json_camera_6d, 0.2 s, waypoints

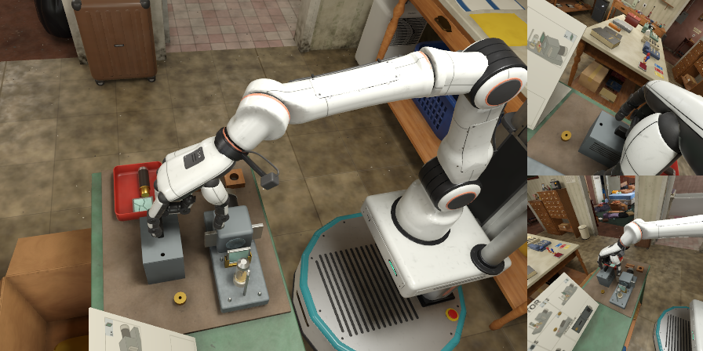R -150 100 820, -12 71 70, -96 9 -26, 68, tips 21 5 177, 21 128 178, 9 62 105, -14 57 93, -30 56 84. Base. Camera 893, 11 -61 -78
{"arm": {"position": [-0.150, 0.100, 0.820], "rotation": [0.247, 0.701, -0.669, -0.962, 0.093, -0.257], "gripper": 0.068, "thumb": [0.021, 0.005, 0.177], "index": [0.021, 0.128, 0.178], "middle": [0.009, 0.062, 0.105], "ring": [-0.014, 0.057, 0.093], "little": [-0.030, 0.056, 0.084]}, "base": [0.000, 0.000, 0.000]}

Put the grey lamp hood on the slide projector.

{"arm": {"position": [-0.189, 0.094, 0.819], "rotation": [0.243, 0.721, -0.649, -0.962, 0.094, -0.255], "gripper": 0.068, "thumb": [0.021, 0.006, 0.177], "index": [0.022, 0.128, 0.178], "middle": [0.009, 0.062, 0.105], "ring": [-0.014, 0.057, 0.094], "little": [-0.030, 0.055, 0.084]}, "base": [0.000, 0.000, 0.000]}
